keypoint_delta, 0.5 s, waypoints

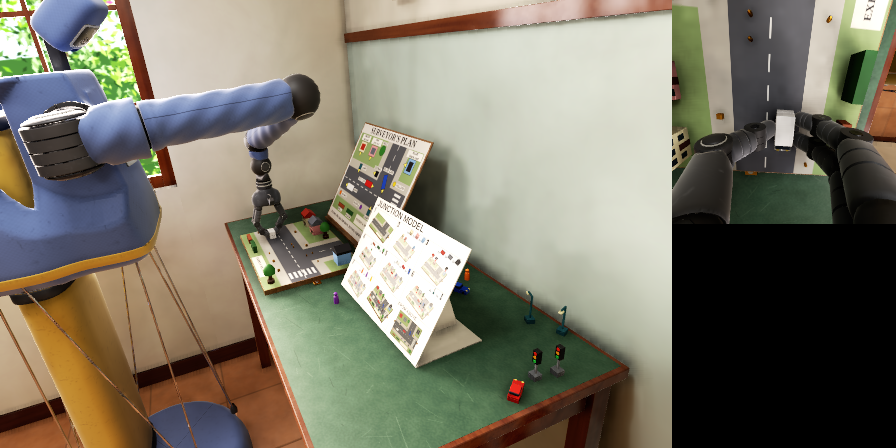R -320 650 1511, -1 100 -1, -93 -1 -37, 20, tips 0 -21 176, 15 22 178, -15 21 178. Base. Camera 702, -4 39 92, 100 10 0

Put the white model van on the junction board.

R500505501496499498504499501t500500500i500499499m500499499 B500500500
